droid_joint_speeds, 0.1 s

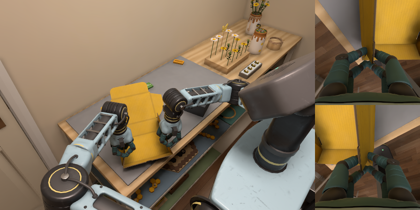R joints 62 34 -67 117 -109 101 15, 401 -74 112, 4 7 -100, -50 -86 -8, 0, tips 18 -7 129, 19 6 129, -19 5 130, -19 -4 130. L joints 98 28 -105 91 -81 77 -59, 491 84 113, -2 -4 -100, -50 -87 4, 0, tips 18 6 130, 19 -6 129, -19 -5 130, -19 5 129. Torso joints 676. Base. Camera 40 360 846, 51 -52 -69, -71 -70 0

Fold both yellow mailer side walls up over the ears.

[0.24, -0.70, -0.38, -0.94, 0.05, 0.20, -0.02, 1.00, -0.002, 0.009, -0.012, 0.000, 0.000, 0.000, 0.000, 0.000, 0.000, 0.000, 0.000, 0.000, -0.09, 0.19, 0.08, -0.10, 0.14, -0.02, -0.34, 1.00, 0.000, 0.000, 0.000, 0.000, 0.000, 0.000, 0.000, 0.000, 0.000, 0.000, 0.000, 0.000, 0.022, 0.000, 0.000, 0.00]
